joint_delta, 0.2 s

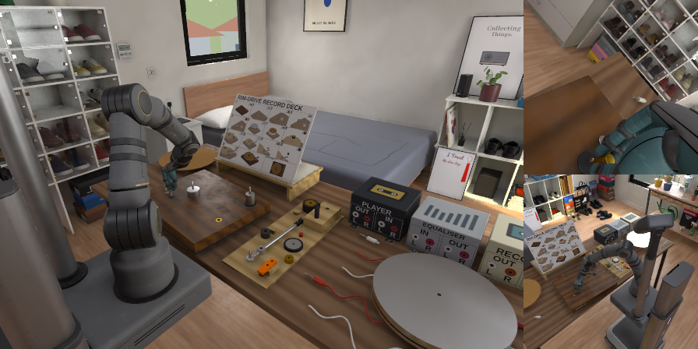R joints -53 23 -21 111 61 45 -103, 354 317 879, -1 -1 -100, -6 100 -1, 5, tips 13 30 104, 18 48 106, 3 48 105. Torso joints 500. Base. Camera -183 -587 1417, 67 59 -44, 65 -76 -2

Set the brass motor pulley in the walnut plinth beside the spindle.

R505527517482522497479495t502513495i499491496m500496498 B500500500
